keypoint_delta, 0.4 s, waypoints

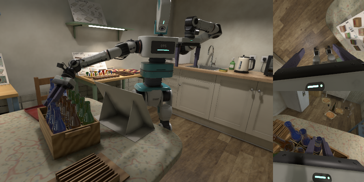R -440 319 768, -35 71 -62, -87 0 50, 27. L 328 121 1048, 0 100 0, -96 0 -27, 128. Base. Camera 1250, 1 28 96, 100 -4 0

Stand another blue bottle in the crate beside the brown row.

R500501500523501489479501513 L500500500 B500500500
